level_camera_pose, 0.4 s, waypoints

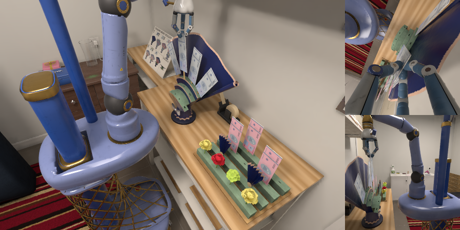R 37 282 874, -6 100 -1, 89 6 46, 0, tips 0 -7 146, 6 5 145, -6 5 145. Base. Camera 754, -1 65 76, 100 2 0
R509571468494600499589506546000t500500500i500500500m500500500 B500500500

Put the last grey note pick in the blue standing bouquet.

R508571484499600498588502547000t500511494i487491491m513492491
